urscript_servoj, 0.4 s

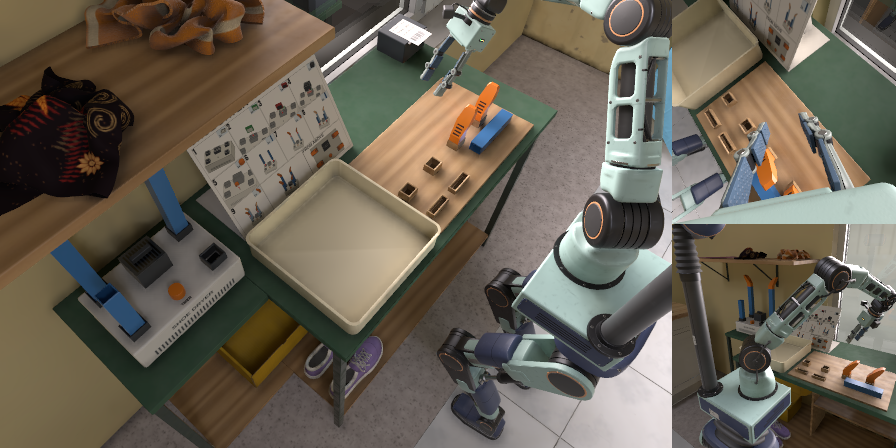R joints 51 40 29 78 12 68 82, 572 -183 196, 20 44 -87, 91 -41 0, 54. Torso joints 314. Base. Camera 92 756 1095, 36 -41 -84, -75 -66 0
servoj([0.8825, 0.6940, 0.5067, 1.3618, 0.2084, 1.1862, 1.4330])
rq_move(156)
set_torso([0.314])
set_base([0.000, 0.000, 0.0000])

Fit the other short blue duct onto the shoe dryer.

servoj([0.9780, 0.7714, 0.4676, 1.2399, 0.1184, 1.3586, 1.1818])
